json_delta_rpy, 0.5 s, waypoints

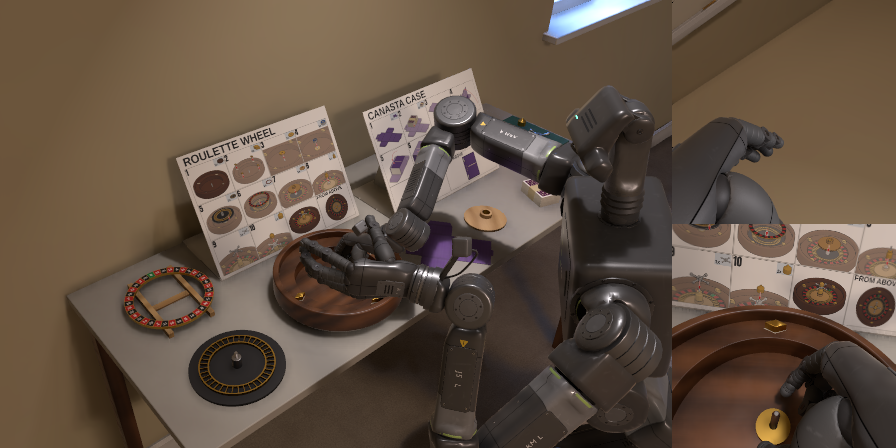R 549 -128 822, 37 27 -89, 59 -81 0, 29, tips 16 16 125, 15 77 126, 6 43 74, -10 41 65, -22 40 59. L 487 198 1193, 69 -71 14, -72 -70 3, 96, tips 15 12 123, 21 -106 124, 4 -106 125, -13 -107 122, -28 -104 102. Base. Camera 326 994 1824, 16 -78 -60, -98 -21 1

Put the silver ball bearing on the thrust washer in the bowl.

{"right": {"position": {"x": -21.3, "y": -16.1, "z": 22.4}, "thumb": {"thumb_x": 0.1, "thumb_y": -0.1, "thumb_z": 0.0}, "index": {"index_x": 0.0, "index_y": 0.1, "index_z": 0.0}, "middle": {"middle_x": 0.0, "middle_y": 0.4, "middle_z": -0.4}, "ring": {"ring_x": 0.0, "ring_y": -1.0, "ring_z": 0.9}, "little": {"little_x": 1.0, "little_y": -1.0, "little_z": 0.9}}, "left": {"position": {"x": -0.1, "y": -0.3, "z": 0.1}, "rotation": {"roll": 0.1, "pitch": 0.0, "yaw": 0.0}}, "base": {"forward": -0.1, "left": -0.3, "turn_left": 0.0}}
